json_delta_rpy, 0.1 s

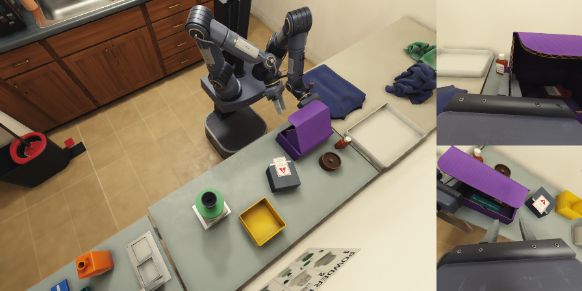R 417 -96 181, 72 1 -69, 37 -85 37, 44. L 532 94 98, 99 -4 -17, -5 -100 -3, 2. Base. Camera 734 -656 956, -38 24 -89, 56 83 -1

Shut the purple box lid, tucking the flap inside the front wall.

{"right": {"position": {"x": 6.8, "y": 6.1, "z": 9.1}, "rotation": {"roll": -2.9, "pitch": 4.1, "yaw": 3.7}, "grip": 0.51}, "left": {"grip": 0.04}}
